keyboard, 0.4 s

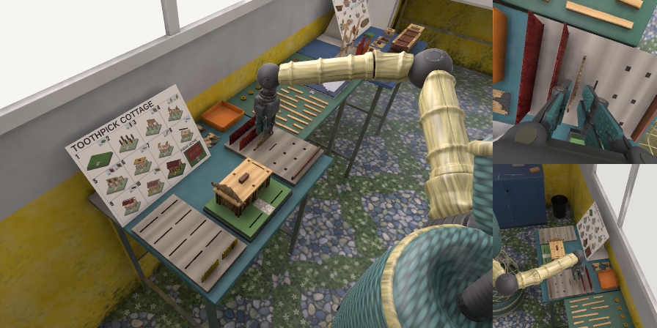R 94 801 952, 0 100 0, 79 0 -61, 21. Camera 890, 2 72 69, 100 -3 0

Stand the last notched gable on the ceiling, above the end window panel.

> d1 f20
